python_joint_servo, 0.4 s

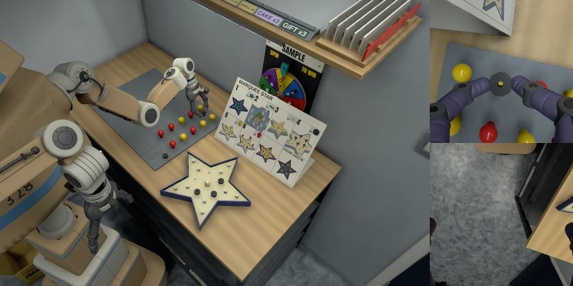R joints 128 -8 -99 79 -84 40 85, 347 -21 403, 0 0 -100, 0 100 0, 126, tips 0 -74 146, 0 74 147. L joints 25 23 78 79 6 -105 -3, 255 677 111, 37 -4 -93, -14 -99 -1, 19, tips 0 17 146, 0 -18 147. Torso joints 666. Base. Camera 718 -253 1158, -25 58 -77, 91 41 1
right.servo_j([2.239, -0.133, -1.731, 1.372, -1.465, 0.696, 1.488])
right.gripper.move(0.126)
right.move_thumb(0.000, -0.074, 0.146)
right.move_index(0.000, 0.074, 0.147)
left.servo_j([0.442, 0.400, 1.361, 1.380, 0.112, -1.826, -0.046])
left.gripper.move(0.019)
left.move_thumb(0.000, 0.017, 0.146)
left.move_index(0.000, -0.018, 0.147)
torso.move(0.666)
base.move(0.000, 0.000, 0.000)

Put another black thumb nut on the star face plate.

right.servo_j([2.240, -0.138, -1.730, 1.369, -1.465, 0.696, 1.490])
left.servo_j([0.255, 0.014, 1.020, 1.901, 0.305, -1.788, 0.470])
left.gripper.move(0.004)
left.move_thumb(0.000, 0.004, 0.141)
left.move_index(0.000, 0.001, 0.139)
